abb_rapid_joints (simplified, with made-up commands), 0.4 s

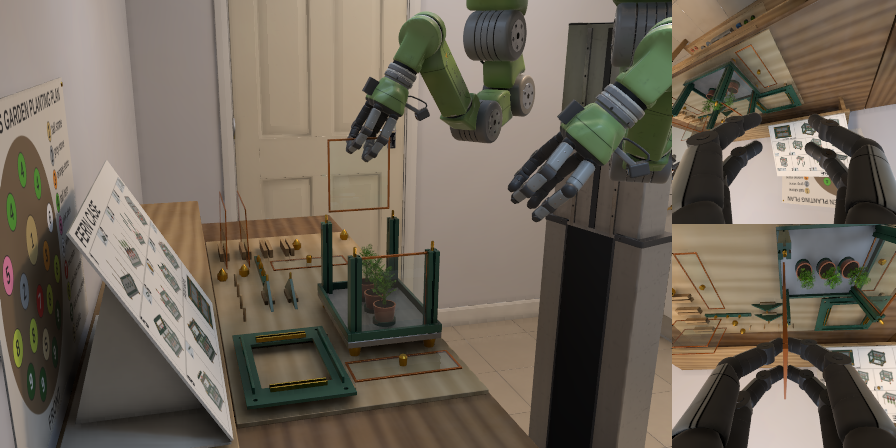R joints -22 -34 96 72 106 141 63, 492 -112 334, 47 -14 -87, 28 96 0, 0, tips 18 -5 145, 18 7 146, -18 7 146, -18 -5 146. L joints 41 -12 81 62 108 -153 -82, 500 354 335, 50 -41 -76, 64 77 0, 52, tips 18 34 147, 18 -33 146, -18 -33 146, -18 34 146. Torso joints 845. Base. Camera 1162 1003 550, -46 -84 -27, -87 48 -1
T_ROB_R: MoveAbsJ [-22.4,-33.7,95.8,72.4,105.6,141.4,63.2], v10, fine, tool0;
T_ROB_R: g_MoveTo 0.0;
T_ROB_R: Set_thumb [18.2,-4.7,145.4];
T_ROB_R: Set_index [18.4,7.2,145.8];
T_ROB_R: Set_middle [-18.4,6.6,146.1];
T_ROB_R: Set_ring [-18.4,-5.4,146.2];
T_ROB_L: MoveAbsJ [41.3,-12.3,80.9,61.6,108.4,-152.6,-82.4], v10, fine, tool0;
T_ROB_L: g_MoveTo 51.7;
T_ROB_L: Set_thumb [18.4,34.3,146.7];
T_ROB_L: Set_index [18.4,-33.3,146.3];
T_ROB_L: Set_middle [-18.4,-33.4,146.3];
T_ROB_L: Set_ring [-18.4,33.6,146.3];
Set_torso [845.1];
Set_base [0.0,0.0,0.0];

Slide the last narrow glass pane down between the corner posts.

T_ROB_R: MoveAbsJ [-23.6,-33.8,92.5,75.2,107.0,139.4,65.3], v40, fine, tool0;
T_ROB_R: Set_thumb [18.2,23.0,126.6];
T_ROB_R: Set_index [18.4,-33.0,114.8];
T_ROB_R: Set_middle [-18.4,-34.4,114.2];
T_ROB_R: Set_ring [-18.4,35.5,114.3];
T_ROB_L: MoveAbsJ [41.4,-12.3,80.9,61.6,108.5,-152.6,-82.4], v10, fine, tool0;
T_ROB_L: g_MoveTo 52.0;
T_ROB_L: Set_thumb [18.4,33.8,146.0];
T_ROB_L: Set_index [18.4,-33.7,146.4];
T_ROB_L: Set_middle [-18.4,-33.7,146.4];
T_ROB_L: Set_ring [-18.4,33.9,146.4];
Set_base [0.1,0.1,0.0];
